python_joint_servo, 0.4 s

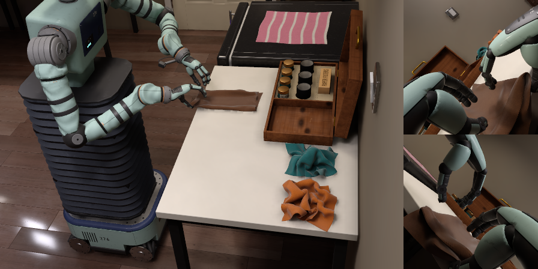R joints 12 17 -35 114 -3 -42 41, 475 -27 23, 56 27 -79, 71 34 62, 52, tips 13 7 105, 18 72 105, 4 72 105. L joints 40 42 -55 121 18 -65 75, 478 43 53, 39 -21 -90, -79 43 -44, 27, tips 13 -21 104, 18 -59 105, 3 -63 105. Torso joints 242. Base. Camera 946 -1494 1087, -24 74 -62, 97 23 -10
right.servo_j([0.212, 0.289, -0.607, 1.982, -0.047, -0.736, 0.715])
right.gripper.move(0.052)
right.move_thumb(0.013, 0.007, 0.105)
right.move_index(0.018, 0.072, 0.105)
right.move_middle(0.004, 0.072, 0.105)
left.servo_j([0.697, 0.731, -0.965, 2.103, 0.318, -1.128, 1.310])
left.gripper.move(0.027)
left.move_thumb(0.013, -0.021, 0.104)
left.move_index(0.018, -0.059, 0.105)
left.move_middle(0.003, -0.063, 0.105)
torso.move(0.242)
base.move(0.000, 0.000, 0.000)

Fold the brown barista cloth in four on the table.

right.servo_j([0.212, 0.289, -0.607, 1.984, -0.045, -0.737, 0.715])
right.gripper.move(0.053)
left.servo_j([0.861, 0.704, -0.999, 1.980, 0.590, -1.164, 1.233])
left.gripper.move(0.020)
left.move_thumb(0.013, -0.023, 0.104)
left.move_index(0.018, -0.055, 0.105)
left.move_middle(0.003, -0.058, 0.105)
